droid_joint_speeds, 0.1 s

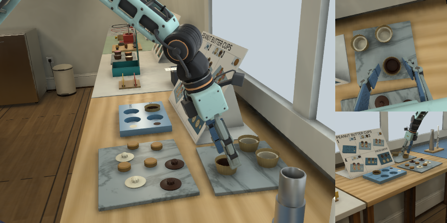R joints 13 40 -21 93 33 33 -37, 595 -283 60, 33 -10 -94, -28 -96 0, 69. Torso joints 321. Camera 149 -833 436, 44 82 -36, 87 -49 -5

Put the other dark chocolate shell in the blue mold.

[0.03, 0.03, 0.04, 0.02, 0.02, -0.06, -0.04, 0.50, 0.000]
